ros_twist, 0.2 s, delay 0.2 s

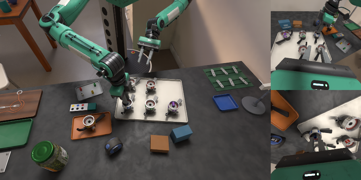R 611 -594 83, 20 9 -98, -42 91 0, 15. L 552 -400 150, 31 -81 -50, -93 -37 1, 34. Camera 902 -853 655, -41 46 -79, 74 67 0

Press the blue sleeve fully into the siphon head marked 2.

right_twist: {linear: {x: 0.002, y: -0.004, z: -0.016}, angular: {x: 0.00, y: 0.01, z: -0.08}}
right_gripper: {position: 0.015}
left_twist: {linear: {x: 0.000, y: 0.000, z: 0.000}, angular: {x: 0.00, y: 0.00, z: 0.00}}
left_gripper: {position: 0.034}
